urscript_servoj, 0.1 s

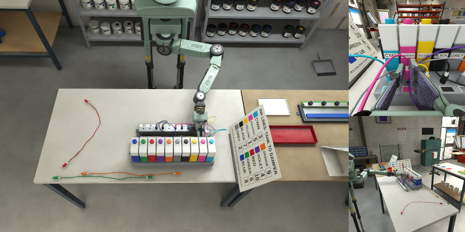R joints -77 96 96 106 -16 -27 97, 912 194 107, 98 -2 -21, -3 -100 0, 12. Torso joints 610. Base. Camera 1550 -20 1434, -51 4 -86, 3 100 3
servoj([-1.3402, 1.6814, 1.6803, 1.8531, -0.2772, -0.4751, 1.6890])
rq_move(229)
set_torso([0.610])
set_base([0.000, 0.000, 0.0000])

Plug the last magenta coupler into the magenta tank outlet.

servoj([-1.3354, 1.6753, 1.6767, 1.8723, -0.2682, -0.5011, 1.6843])
rq_move(254)
